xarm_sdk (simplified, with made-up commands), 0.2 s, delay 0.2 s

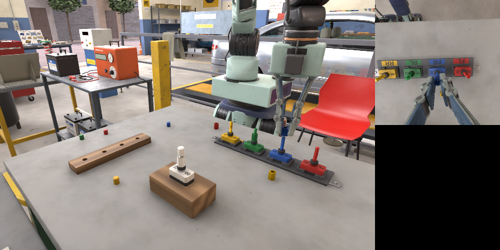R 393 337 983, -2 0 -100, -23 97 0, 13. Base. Camera 917 512 1201, -67 -63 -39, -68 73 -1
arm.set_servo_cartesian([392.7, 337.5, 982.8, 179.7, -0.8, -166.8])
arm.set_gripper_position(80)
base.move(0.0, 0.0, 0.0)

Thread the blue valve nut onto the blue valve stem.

arm.set_servo_cartesian([393.4, 337.2, 980.5, 180.2, -0.8, -166.9])
arm.set_gripper_position(3)
base.move(-0.1, 0.0, 0.0)
